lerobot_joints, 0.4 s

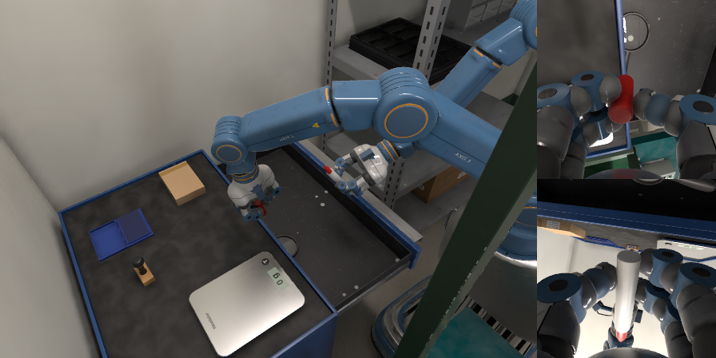R joints -52 59 -2 106 -23 -27 -99, 363 350 216, 29 81 -51, -96 24 -15, 12, tips 0 -17 115, 15 17 117, -15 17 117. L joints 33 37 -23 62 8 77 37, 397 574 242, -2 -20 -98, 0 -98 20, 6, tips 0 16 107, 16 -13 109, -16 -13 109. Torso joints 144. Camera -116 837 902, 61 -35 -71, -54 -84 -6
{"right_j1.pos": -51.6, "right_j2.pos": 58.8, "right_j3.pos": -2.4, "right_j4.pos": 106.2, "right_j5.pos": -23.2, "right_j6.pos": -27.1, "right_j7.pos": -98.6, "right_grip.pos": 10, "right_thumb_x.pos": 0.0, "right_thumb_y.pos": -17.2, "right_thumb_z.pos": 115.1, "right_index_x.pos": 15.3, "right_index_y.pos": 17.2, "right_index_z.pos": 116.8, "right_middle_x.pos": -15.2, "right_middle_y.pos": 16.7, "right_middle_z.pos": 116.8, "left_j1.pos": 33.4, "left_j2.pos": 37.0, "left_j3.pos": -23.3, "left_j4.pos": 61.9, "left_j5.pos": 8.1, "left_j6.pos": 77.4, "left_j7.pos": 37.2, "left_grip.pos": 5, "left_thumb_x.pos": 0.0, "left_thumb_y.pos": 15.7, "left_thumb_z.pos": 107.2, "left_index_x.pos": 15.7, "left_index_y.pos": -13.1, "left_index_z.pos": 109.4, "left_middle_x.pos": -15.7, "left_middle_y.pos": -13.2, "left_middle_z.pos": 109.0, "t1.pos": 144.0}

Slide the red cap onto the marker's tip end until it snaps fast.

{"right_j1.pos": -51.6, "right_j2.pos": 58.8, "right_j3.pos": -2.4, "right_j4.pos": 106.2, "right_j5.pos": -23.1, "right_j6.pos": -27.0, "right_j7.pos": -98.6, "right_grip.pos": 0, "right_thumb_x.pos": 0.0, "right_thumb_y.pos": -0.6, "right_thumb_z.pos": 104.5, "right_index_x.pos": 15.3, "right_index_y.pos": 2.6, "right_index_z.pos": 108.5, "right_middle_x.pos": -15.3, "right_middle_y.pos": 2.2, "right_middle_z.pos": 108.3, "left_j1.pos": 30.9, "left_j2.pos": 28.6, "left_j3.pos": -20.8, "left_j4.pos": 66.1, "left_j5.pos": 12.2, "left_j6.pos": 93.0, "left_j7.pos": 40.4, "left_grip.pos": 3, "left_thumb_x.pos": 0.0, "left_thumb_y.pos": 14.8, "left_thumb_z.pos": 106.9, "left_index_x.pos": 14.7, "left_index_y.pos": -11.1, "left_index_z.pos": 108.4, "left_middle_x.pos": -15.4, "left_middle_y.pos": -13.0, "left_middle_z.pos": 109.5, "t1.pos": 144.0}
